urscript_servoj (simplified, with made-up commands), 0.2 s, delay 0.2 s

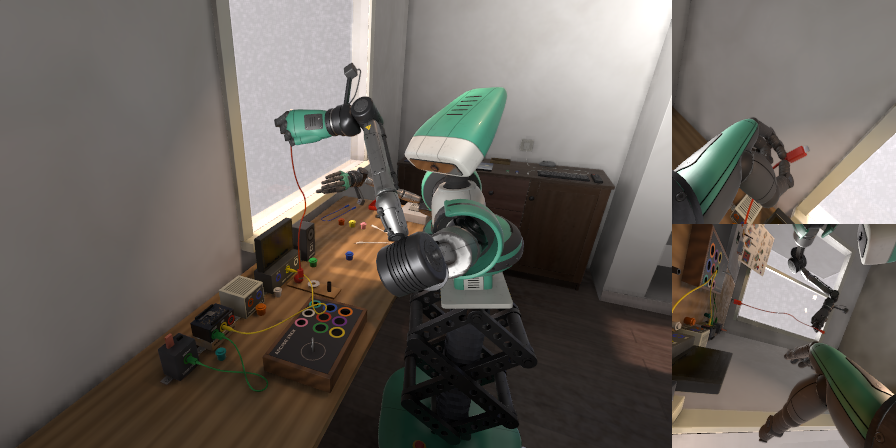R joints 15 55 7 112 139 -52 -133, 519 -215 294, 84 52 -14, -45 82 35, 96, tips 15 -12 123, 21 106 124, 4 106 125, -13 107 122, -28 104 102. L joints 129 68 -64 117 74 -73 113, 490 186 591, 61 -70 -37, -78 -61 -12, 0, tips 17 -38 107, 19 -53 108, 6 -44 65, -10 -42 57, -21 -41 52. Torso joints 208. Base. Camera 177 1050 746, 20 -89 -41, -98 -22 0
right: servoj([0.2620, 0.9615, 0.1274, 1.9592, 2.4199, -0.9039, -2.3273])
right: rq_move(0)
right: set_thumb([0.015, -0.012, 0.123])
right: set_index([0.021, 0.106, 0.124])
right: set_middle([0.004, 0.106, 0.125])
right: set_ring([-0.013, 0.107, 0.122])
right: set_little([-0.028, 0.104, 0.102])
left: servoj([2.2438, 1.1790, -1.1119, 2.0408, 1.2936, -1.2767, 1.9797])
left: rq_move(255)
left: set_thumb([0.017, -0.038, 0.107])
left: set_index([0.019, -0.053, 0.108])
left: set_middle([0.006, -0.044, 0.065])
left: set_ring([-0.010, -0.042, 0.057])
left: set_little([-0.021, -0.041, 0.052])
set_torso([0.208])
set_base([0.000, 0.000, 0.0000])

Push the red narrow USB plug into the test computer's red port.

right: servoj([0.2628, 0.9615, 0.1266, 1.9591, 2.4196, -0.9036, -2.3269])
left: servoj([2.2437, 1.1791, -1.1117, 2.0402, 1.2941, -1.2762, 1.9789])
left: rq_move(254)
left: set_thumb([0.018, -0.042, 0.105])
left: set_index([0.020, -0.049, 0.106])
